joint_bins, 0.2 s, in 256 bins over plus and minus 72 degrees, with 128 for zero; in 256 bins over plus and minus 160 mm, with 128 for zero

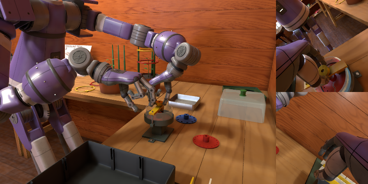R joints 35 30 -31 124 1 -63 37, 518 -108 212, 47 9 -88, 87 15 47, 39, tips 15 20 124, 24 74 125, 6 74 126, -10 40 66. L joints 91 14 -83 49 99 -110 -140, 483 113 144, 0 0 -100, 100 6 0, 26, tips 15 -26 124, 24 -66 125, 7 -68 126, -10 -40 66. Torso joints 489. Base. Camera 779 -630 434, -45 84 -30, 88 47 -1

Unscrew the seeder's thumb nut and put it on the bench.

128 128 128 128 128 128 128 104 128 128 128 128 128 128 128 128 128 128 128 128 128 129 128 129 128 128 129 28 128 124 127 127 128 127 127 133 127 128 128 128 128 128 128 128
